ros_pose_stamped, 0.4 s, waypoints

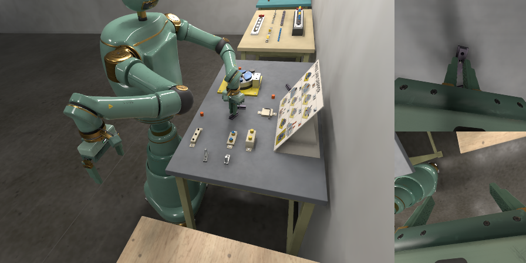R 162 -579 274, 0 0 -100, 0 -100 0, 110. L 406 102 35, -1 0 -100, -90 43 0, 12. Base. Camera 635 -972 805, -30 72 -63, 95 31 -10
right_pose: {position: {x: 0.1623, y: -0.5795, z: 0.2740}, orientation: {x: 1.000, y: 0.000, z: -0.001, w: 0.000}}
right_gripper: {position: 0.1100}
left_pose: {position: {x: 0.4059, y: 0.1015, z: 0.0351}, orientation: {x: 0.534, y: -0.845, z: 0.000, w: 0.004}}
left_gripper: {position: 0.0120}
base: {forward: 0.0000, left: 0.0000, turn_left: 0.000}

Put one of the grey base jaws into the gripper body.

right_pose: {position: {x: 0.1622, y: -0.5798, z: 0.2742}, orientation: {x: 1.000, y: 0.000, z: 0.000, w: 0.000}}
left_pose: {position: {x: 0.4058, y: 0.1019, z: 0.0281}, orientation: {x: 0.535, y: -0.845, z: 0.001, w: 0.002}}
base: {forward: 0.0001, left: -0.0001, turn_left: 0.000}
